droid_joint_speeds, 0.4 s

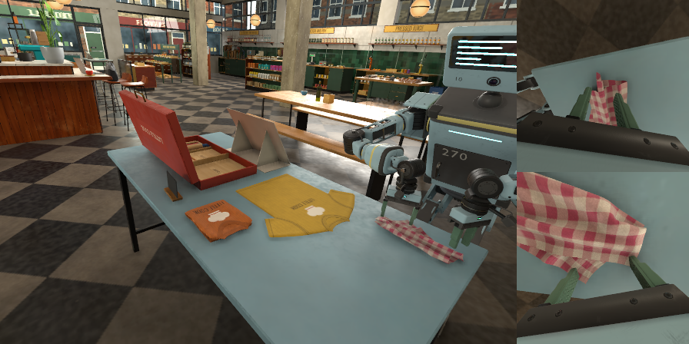R joints 100 28 -84 106 71 -91 54, 461 -86 13, 1 1 -100, 38 -92 0, 91. L joints 116 30 -94 96 -95 85 -48, 525 130 63, 0 1 -100, 91 -41 0, 40. Torso joints 361. Base. Camera 1462 234 588, -59 -69 -41, -77 64 4

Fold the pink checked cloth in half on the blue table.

[0.00, 0.04, 0.01, -0.02, 0.02, 0.00, -0.06, 0.01, 0.00, 0.00, 0.00, 0.00, 0.00, 0.00, 0.00, 0.64, 0.000, 0.000, 0.000, 0.000]
